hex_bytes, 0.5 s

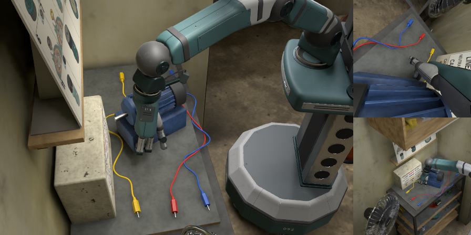R -86 716 607, -22 85 48, -6 48 -88, 0, tips 64 96 80, 23 80 104, 4 92 113. Base. Camera 781, 0 74 67, 100 0 0

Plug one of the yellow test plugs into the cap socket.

7EF7E481480F821821FFF80080080080080080080D7DF7D58028007FD
